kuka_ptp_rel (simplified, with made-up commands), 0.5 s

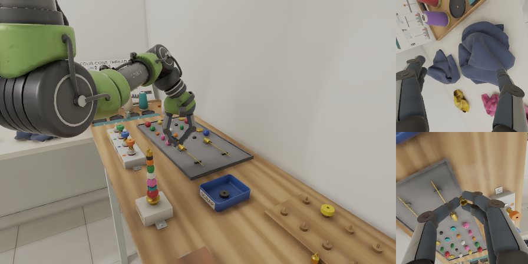R joints -8 -10 107 -31 -78 -119, 424 -219 100, -5 6 -100, -62 78 8, 0, tips 0 -10 144, 12 9 146, -12 5 146. L joints 28 8 94 -6 -108 -8, 520 466 149, 49 27 -83, -80 -25 -55, 126, tips 0 75 145, 12 -74 147, -12 -74 147. Torso joints 812. Base. Camera -157 -542 419, 84 37 -40, 41 -91 1

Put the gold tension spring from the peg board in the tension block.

R: PTP_REL {A1 -15.45, A2 9.98, A3 -9.25, A4 -2.08, A5 -5.36, A6 7.23}
R: GRIP(0.0)
L: PTP_REL {A1 0.02, A2 -0.06, A3 0.10, A4 0.01, A5 -0.02, A6 -0.02}
